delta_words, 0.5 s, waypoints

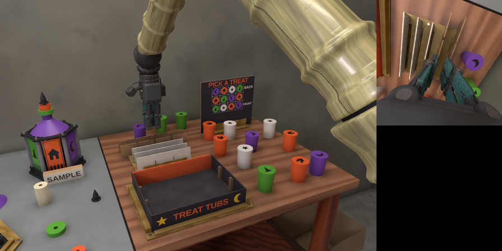R -130 391 920, 0 100 -1, -39 1 92, 18. Base. Camera 1302, -1 40 92, 100 1 0

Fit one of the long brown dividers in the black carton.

R right 4 down 62 near 5 tipaway 0 B500500500
